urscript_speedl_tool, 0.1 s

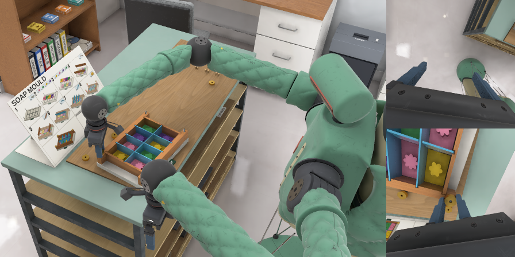R -285 1201 1147, 0 100 0, -5 0 -100, 27. L -42 1026 700, 0 100 0, 32 0 95, 110. Base. Camera 1289, 3 68 73, 100 -5 0

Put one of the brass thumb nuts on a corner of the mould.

speedl(in_tool([0.000, -0.001, 0.000, -0.08, 0.00, 2.16]), a=5) # right
rq_move(255) # right
speedl(in_tool([0.000, 0.000, 0.000, 0.00, 0.00, 0.00]), a=5) # left
rq_move(0) # left
set_base([0.000, 0.000, 0.00])
